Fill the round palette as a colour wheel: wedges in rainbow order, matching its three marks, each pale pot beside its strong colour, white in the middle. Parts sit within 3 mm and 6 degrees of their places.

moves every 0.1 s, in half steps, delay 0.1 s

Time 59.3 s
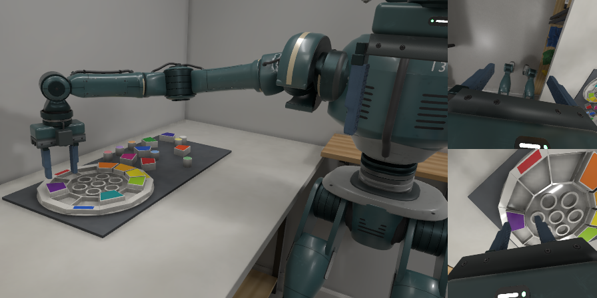C518 R410593453500600500568500573050e477537486 L554526333500600500414500552110e627483338

R537500573500418497500
R536502574500416497500
R536502574498416499500e524406531
R536502574498416499500
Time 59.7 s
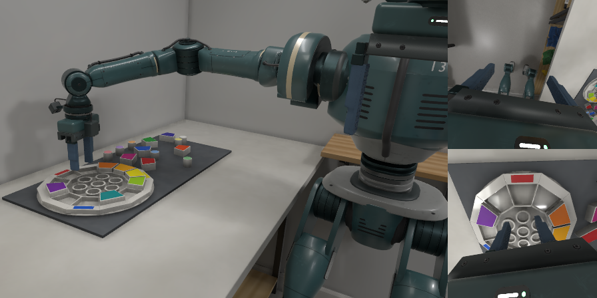C518 R416592468500600500516500599050e481519499 L554526333500600500414500552110e627483338

R534500573498416499500
R534500573500414500500
R534500573500414500500
R534500573498414499500
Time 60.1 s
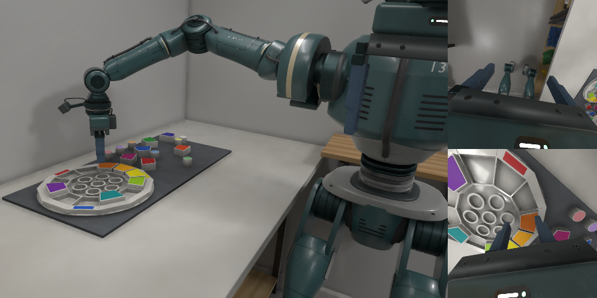C518 R423592483500600500457500590050e487505504 L554526333500600500414500552110e627483338

R532500572498414499500
R532500572500416500500
R531502570499416502500
R529506566499422502500
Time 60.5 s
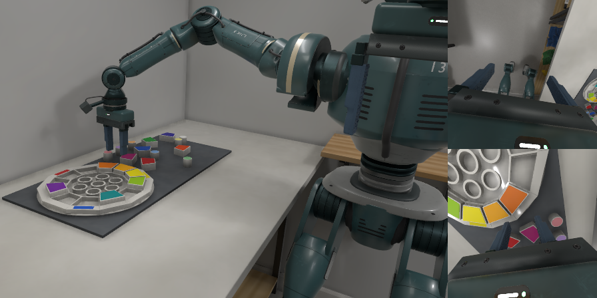C518 R430592499500600500413500549050e493500510 L554526333500600500414500552110e627483338

R526514554500434500500
R517518536500456500500
R508518519500476500500
R502514507500490500500
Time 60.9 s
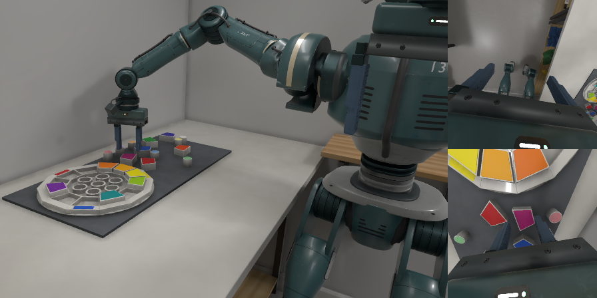C518 R435595510500600500400500505050e498500515 L554526333500600500414500552110e627483338

R502510501
hold
hold
hold
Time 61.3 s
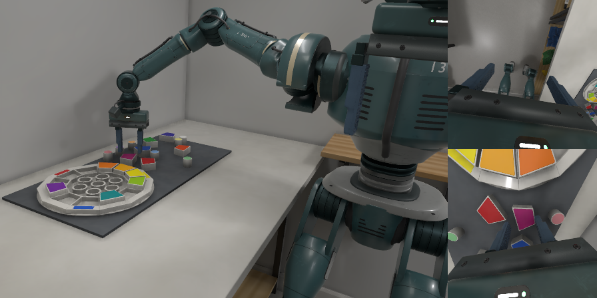C518 R436597511500600500400500501050e498501515 L554526333500600500414500552110e627483338

R496504499500500500503
R492508497
R492516497503500500500
R494520498
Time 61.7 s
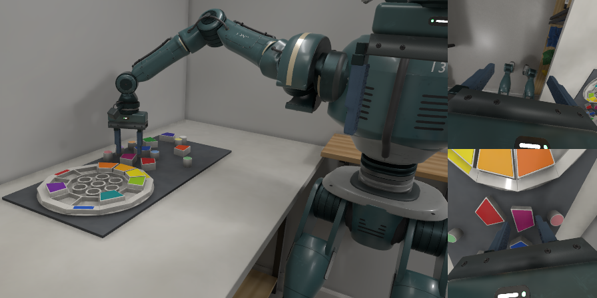C518 R435598511500600500400500501053e497502514 L554526333500600500414500552110e627483338

R497522500
R500522500500500500460
R500514500500500500460
R500502500499500502460
